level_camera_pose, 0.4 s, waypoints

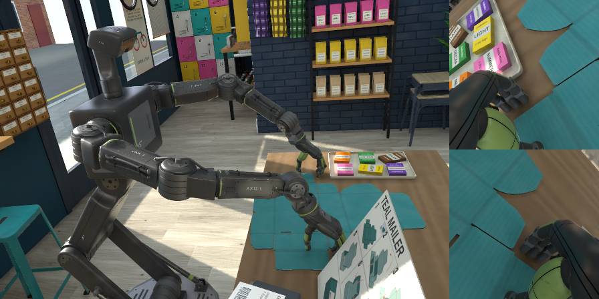R 191 683 812, -17 99 2, 98 17 -13, 56, tips 15 11 124, 21 82 125, 4 82 125, -12 83 122, -28 85 109. L 249 683 1255, -16 99 3, -98 -16 13, 56, tips 15 -11 124, 21 -82 126, 4 -83 125, -13 -83 122, -27 -85 109. Base. Camera 1523, -5 40 92, 99 12 0
R548671453483599502598517487056t500500500i500500500m500500500r500500500l500500500 L562671564484599503402484513056t500500500i500500500m500500500r500500500l500500500 B500500500

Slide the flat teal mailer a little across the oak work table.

R545671457482598502597518487059i501502501m500501501 L559671563483598504402483513057i500499500r500501500
